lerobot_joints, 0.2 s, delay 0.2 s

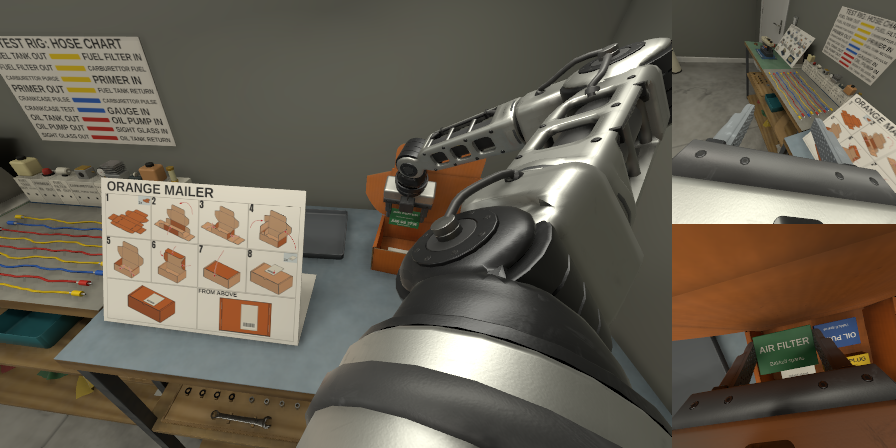R joints 49 116 -83 98 76 -47 76, 204 -691 971, 8 -41 -91, -98 -18 0, 74. L joints 55 12 -45 125 4 -100 45, 502 32 1212, 93 -16 -34, -17 -99 1, 80. Torso joints 480. Base. Head -62 36. Camera 81 -78 1369, 38 -72 -58, -88 -47 0
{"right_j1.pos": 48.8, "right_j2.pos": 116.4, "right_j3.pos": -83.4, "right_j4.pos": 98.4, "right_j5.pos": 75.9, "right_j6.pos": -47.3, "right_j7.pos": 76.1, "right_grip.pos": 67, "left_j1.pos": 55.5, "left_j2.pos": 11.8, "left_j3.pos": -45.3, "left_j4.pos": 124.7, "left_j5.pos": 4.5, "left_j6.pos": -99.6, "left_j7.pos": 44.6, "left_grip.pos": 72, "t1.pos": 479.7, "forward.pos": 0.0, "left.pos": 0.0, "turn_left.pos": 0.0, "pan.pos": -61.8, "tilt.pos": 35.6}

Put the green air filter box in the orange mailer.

{"right_j1.pos": 48.2, "right_j2.pos": 114.6, "right_j3.pos": -85.6, "right_j4.pos": 97.2, "right_j5.pos": 74.2, "right_j6.pos": -45.0, "right_j7.pos": 77.9, "right_grip.pos": 60, "left_j1.pos": 55.5, "left_j2.pos": 11.7, "left_j3.pos": -45.3, "left_j4.pos": 124.6, "left_j5.pos": 4.4, "left_j6.pos": -99.6, "left_j7.pos": 44.6, "left_grip.pos": 72, "t1.pos": 479.6, "forward.pos": -0.1, "left.pos": 0.0, "turn_left.pos": 0.0, "pan.pos": -61.7, "tilt.pos": 35.6}
